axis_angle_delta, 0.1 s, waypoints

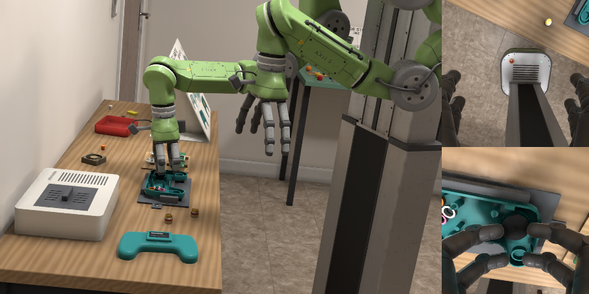R 403 -190 832, -12 7 -99, -18 -98 -4, 24, tips 18 -19 130, 18 21 131, -18 15 129, -18 -15 129. L 302 100 1016, 0 0 -100, 0 -100 0, 126, tips 18 74 147, 18 -74 147, -18 -74 147, -18 74 147. Base. Camera 902 1205 1380, -40 -87 -30, -92 38 11

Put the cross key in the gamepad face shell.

right position: -0.2 0.0 -0.1; rotation: -0.23 -0.87 0.43 3.5; gripper: 0.9; thumb: 0.0 0.3 -0.1; index: 0.0 -0.4 -0.2; middle: 0.0 0.0 0.0; ring: 0.0 0.0 0.0
left position: 0.0 -0.1 0.0
base: -0.1 0.0 0.0
